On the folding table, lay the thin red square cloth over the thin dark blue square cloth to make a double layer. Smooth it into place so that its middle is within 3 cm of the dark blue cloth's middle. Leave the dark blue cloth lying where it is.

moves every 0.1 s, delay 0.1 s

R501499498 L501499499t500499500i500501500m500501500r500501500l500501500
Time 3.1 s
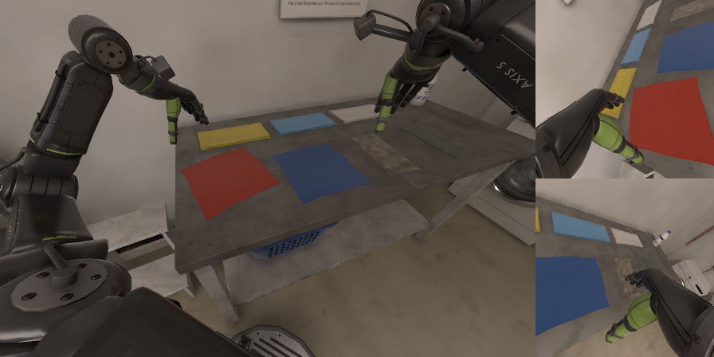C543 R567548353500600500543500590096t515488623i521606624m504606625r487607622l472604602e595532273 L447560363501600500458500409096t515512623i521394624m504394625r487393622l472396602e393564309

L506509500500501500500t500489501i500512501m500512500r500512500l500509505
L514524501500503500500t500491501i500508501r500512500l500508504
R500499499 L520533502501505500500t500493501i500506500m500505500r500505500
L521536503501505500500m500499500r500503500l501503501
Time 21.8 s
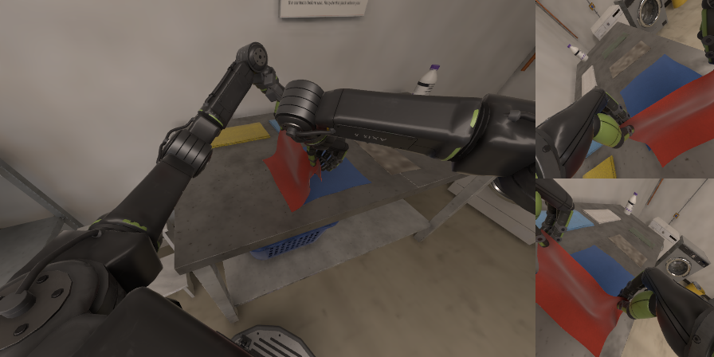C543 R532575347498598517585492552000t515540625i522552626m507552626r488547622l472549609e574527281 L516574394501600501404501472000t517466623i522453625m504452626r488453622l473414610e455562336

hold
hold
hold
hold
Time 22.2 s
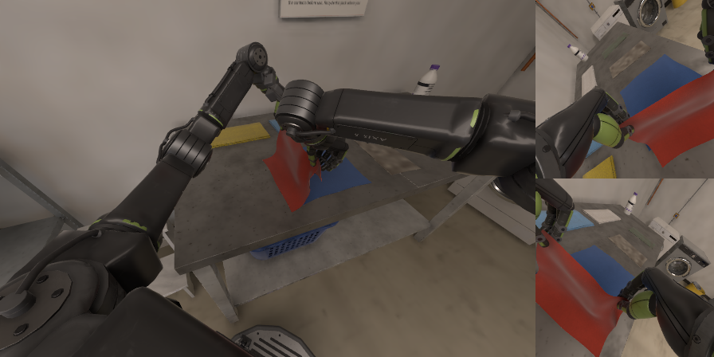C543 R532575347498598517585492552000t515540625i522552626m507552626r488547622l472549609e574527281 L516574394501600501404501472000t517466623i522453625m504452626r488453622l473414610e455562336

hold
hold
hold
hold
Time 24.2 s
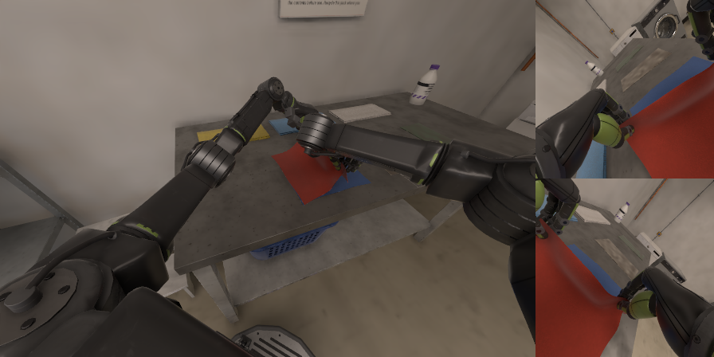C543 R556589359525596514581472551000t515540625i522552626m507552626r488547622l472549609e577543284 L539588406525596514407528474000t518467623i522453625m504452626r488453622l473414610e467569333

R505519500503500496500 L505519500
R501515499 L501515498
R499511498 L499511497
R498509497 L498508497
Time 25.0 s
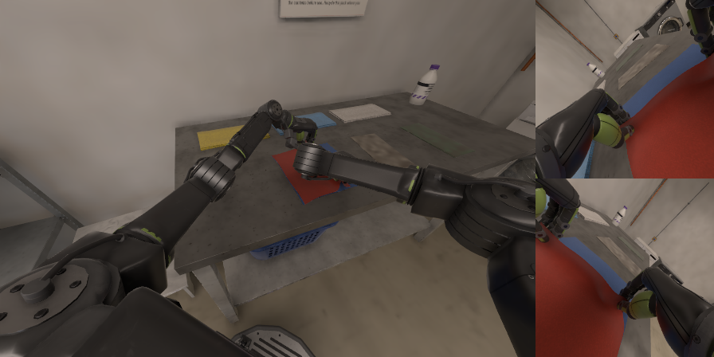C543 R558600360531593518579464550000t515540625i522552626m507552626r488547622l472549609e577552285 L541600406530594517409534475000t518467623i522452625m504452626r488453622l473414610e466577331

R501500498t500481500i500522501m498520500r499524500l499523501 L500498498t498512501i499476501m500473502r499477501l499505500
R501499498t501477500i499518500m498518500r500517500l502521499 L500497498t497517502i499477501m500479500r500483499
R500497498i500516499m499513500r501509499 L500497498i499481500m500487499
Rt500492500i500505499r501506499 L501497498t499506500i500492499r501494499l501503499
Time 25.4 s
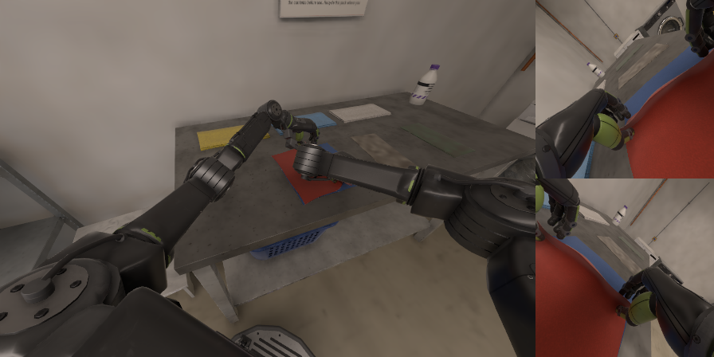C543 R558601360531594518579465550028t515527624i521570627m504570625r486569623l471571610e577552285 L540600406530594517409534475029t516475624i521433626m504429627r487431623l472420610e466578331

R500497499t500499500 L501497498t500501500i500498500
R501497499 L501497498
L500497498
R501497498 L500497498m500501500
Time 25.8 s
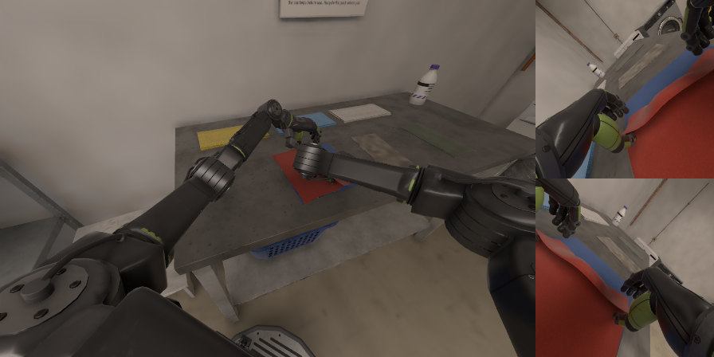C543 R558600360531593518579465550041t515519624i521575625m504575625r487575622l473577609e577552285 L541599406530594517409534475041t515481624i521426626m504425626r488426622l473423609e466577331

hold
R500496499 L500496498
R498491498 L499490497
R497483497 L497483496
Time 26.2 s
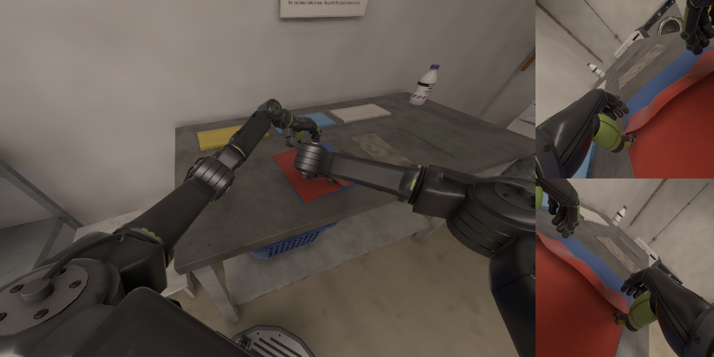C543 R558599359531593518579465550041t515519624i521575626m504575625r487575622l473577609e577551285 L541599406530594517409534475040t515481624i521426626m504426626r488425622l473423609e466577331

R495477496 L495476495
R494473495 L494472495
R494471494 L494471495
R495472495 L494472495
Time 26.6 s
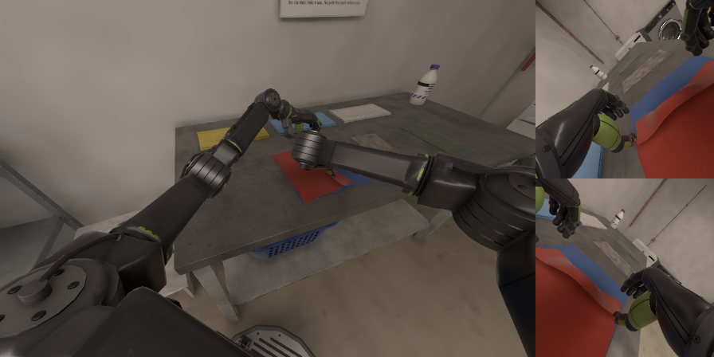C543 R556590358531593518579465550041t515519624i521575626m504575625r487575622l473577609e577546284 L538589405530594518409534475040t515481624i521426626m504426626r488425622l473423609e463575332

R497482496 L497481496
R499493498
hold
hold
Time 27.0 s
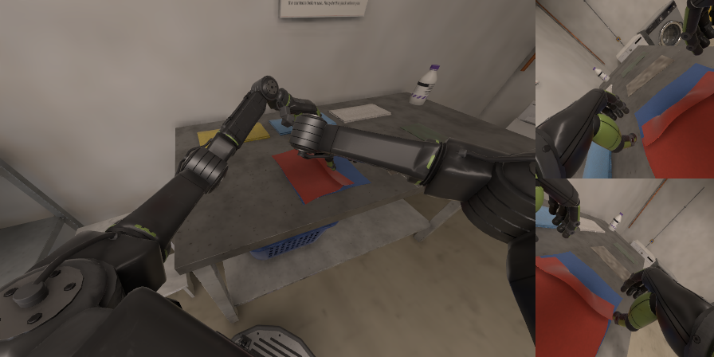C543 R554583357531593518579465550041t515519624i521575626m504575625r487575622l473577609e576542284 L537582404530594517409534475040t515481624i521426626m504426626r488425622l473423609e462572333

hold
L500498498
L499498498
R499499498 L498498498
hold
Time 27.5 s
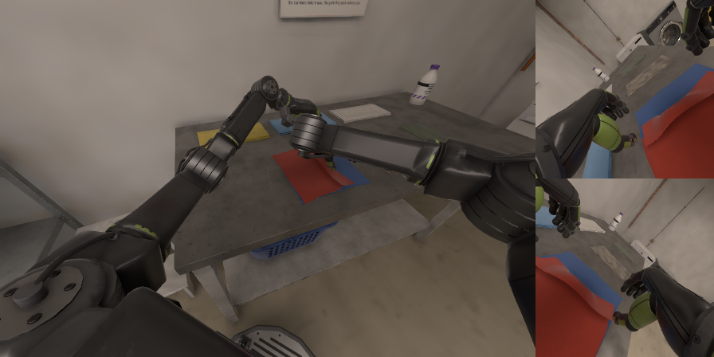C543 R554583357531594518579465550041t515519624i521575626m504575625r487575622l473577609e576542284 L537582404530594517409534475040t515481624i521426626m504426626r488425622l473423609e462572333

hold
hold
Rt503501500i500503500
Rt526514499i501515500m500510502r500503501
Rt547535487i503545490m500532503r499517502l497508499
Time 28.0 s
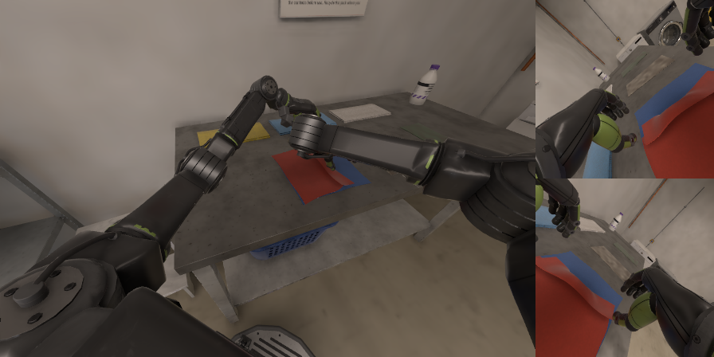C543 R554583357531594518579465550041t516519624i521575626m504575625r487575622l473577609e576542284 L536582404530594517409534475040t515481624i521426626m504426626r488425622l473423609e462572333

Rt548555470i505556479m500556493r497545494l492524493
Rt523563457i504548473m500562478r496559479l490535485
Rt494553461i503525481m500543476r496547476l491533480
Rt486531476i501511490l496518487
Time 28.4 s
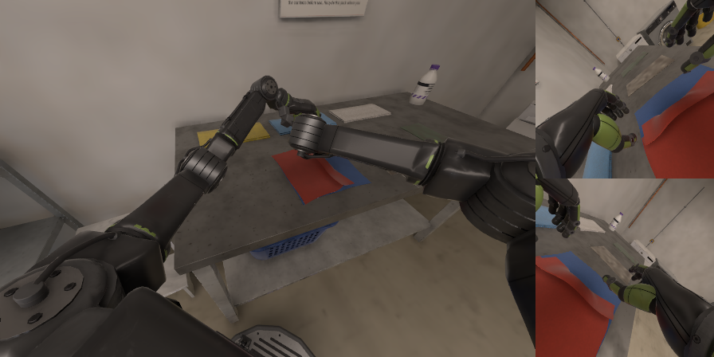C543 R554583357531594518579465550045t572572597i526633607m504631620r485619617l465600603e576542284 L536582404530594517409534475040t515481624i521426626m504426626r488425622l473423609e462572333

Rt492510493i500502498m501501499r500503498l498509492
Rt499496506i501493507m501480514r501489509
Rt493489514i502483515m501423517r503454521l502482512
Rt484483517i503479517m501396479r506410499l510438512
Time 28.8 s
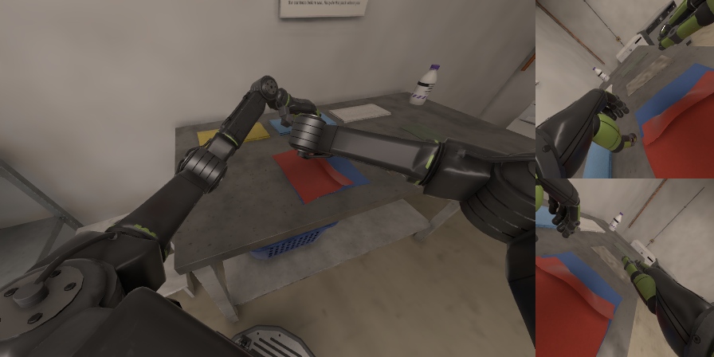C543 R554583357531594518579465550027t560600577i527641600m505644611r483638605l461620588e576542284 L536582404530594517409534475040t515481624i521426626m504426626r488425622l473423609e462572333

Rt474482513i501477515m501419444r506411453l516420480
Rt481488505m501467448r504448438l513442454
Ri500490505m500496476l509480457
Rt497497500m500500493
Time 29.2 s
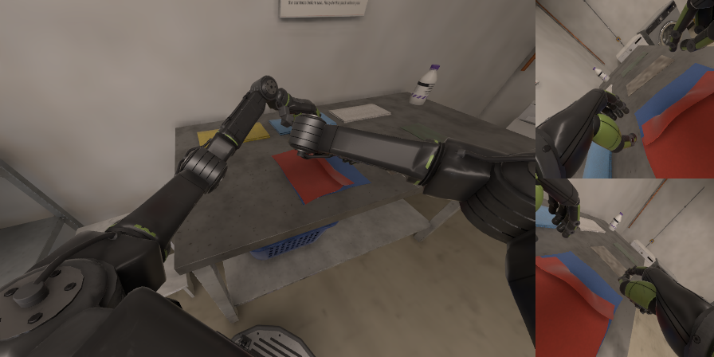C543 R554583357531594518579465550000t536581594i529614620m506539573r490536573l476538575e576542284 L536582404530594517409534475040t515481624i521426626m504426626r488425622l473423609e462572333

Rt499498502m500501495l501501494
R500500500499497501500t500499501m500501496r500500499 L499500495500500501500t500495500i500507500m500506500r500505500l500506500
R500504502496490502500t500499500 L495503487498499503500
R500507503495485504500 L492506481497499505500t500495500i500507500m500506500r500505500l500506500
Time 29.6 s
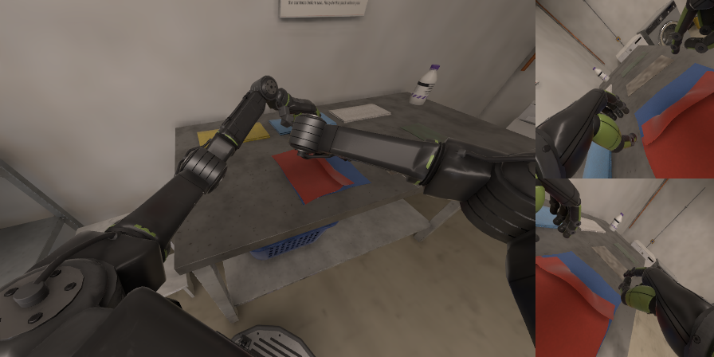C543 R554583357530594518578465552000t533579595i529610622m506540565r490538559l478537555e576542284 L536582403530594517409533475038t515480624i521427626m504427626r488426622l473424609e461573333

R500507503495483504500e519508494 L491506479497499505500t500495500m500504500r500505500l500505500
R501507504494483504500e516508495 L491506479496499506500t500496500
R500508504494483504500 L491507479496499506500t500495499i500503499m500502499e487505499
R500507504495483504500 L491507479496499505500t500498500i500500499
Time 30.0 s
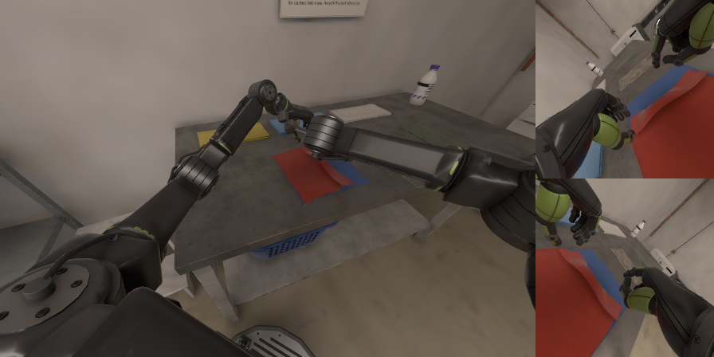C543 R553587360521597515565475572000t533578594i529610622m505540564r490538559l478537555e584544281 L532585395522597513407525472024t515474625i521434626m504434626r488433622l473432609e455578333

R500507504495484504500 L491506480496499505500
R500507504495484504500 L492506480496499506500i500499500
R500507504495483504500 L491506480497499506500
R500507504494483505500 L491507479497500505500
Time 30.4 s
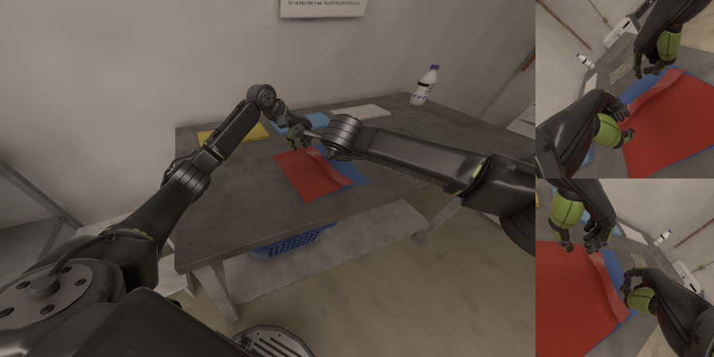C543 R552591362512599511545485588000t533578594i529610622m505540564r490538559l478537555e589546279 L527589387513599508406515469022t515472624i521435625m504435625r488434622l473432609e450580332

R500508504494484505500 L491507479496500505500
R499508505495484504500 L492507480496499506500
R500507505495484504500 L491507480496499506500
R500510503496487503500 L493509484497499504500
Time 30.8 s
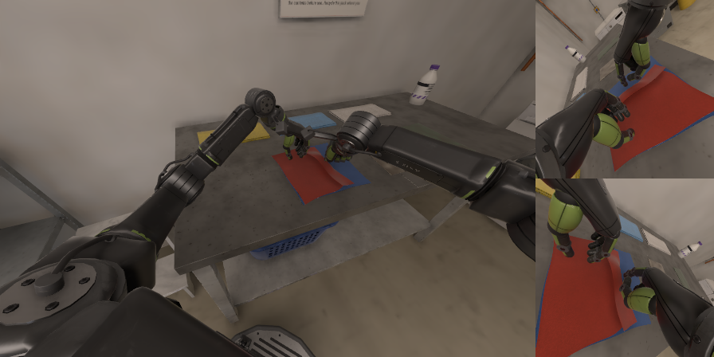C543 R552595364503600504522495597000t533578594i529610622m505540564r490538559l478537555e592549277 L523593378505600503406506467022t515472625i521435625m504435625r488434622l473432609e445583331

R500517501498493502500 L497516491
R500519499 L500519496500500501500
R501516499 L500515499
R501511498 L500511499
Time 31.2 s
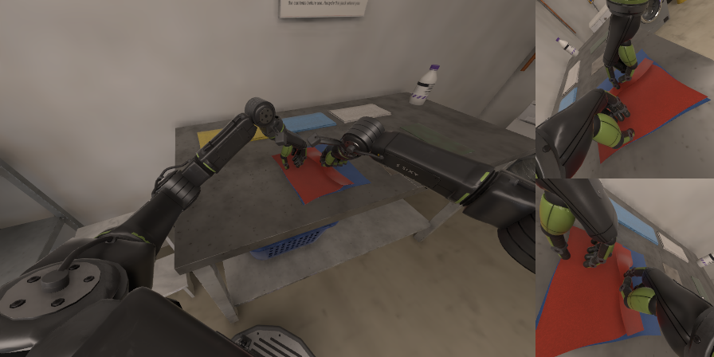C543 R551602365500600500509500600000t533578594i529611622m505540564r490538559l478537555e593553277 L521600374501600501406501466022t515472625i521435625m504435625r488434622l473432609e443586329

R501511498 L501509499
R501508499i499498500 L501507499
hold
hold
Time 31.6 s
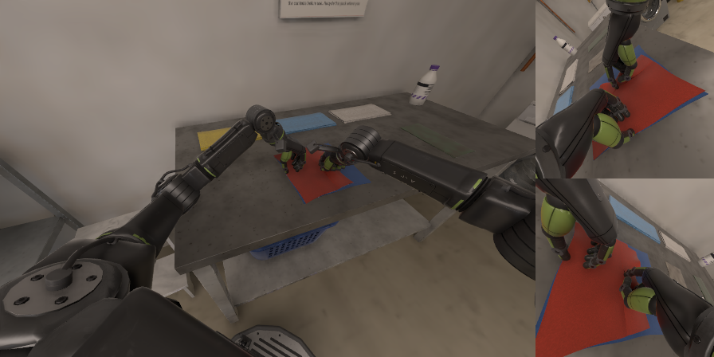C543 R551605366500600501509499600000t533578594i530612621m505540564r490538559l478537555e593555278 L521604374501600501406501466022t515472625i521435625m504435625r488434622l473432609e442588328

Ri498497501
Ri498496501
R502503499
R509502501498502499500i499496502
R517501504498503499500 Li500500501
